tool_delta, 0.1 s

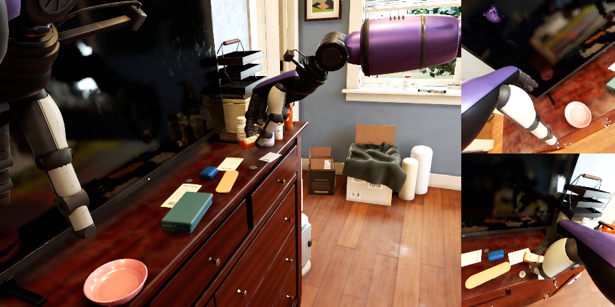R 49 371 1040, -40 90 -16, -47 -5 88, 11, tips 26 56 217, 27 109 219, 11 78 110, -17 75 98, -39 73 89. L -303 243 445, 0 100 0, 89 0 -46, 168, tips 26 19 216, 37 -182 218, 7 -183 219, -22 -184 213, -49 -181 180. Camera 452, -3 37 93, 100 8 0

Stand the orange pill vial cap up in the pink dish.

R510494499500499494489t501507498i500494499m500500500r500500500l501500500 L500500500
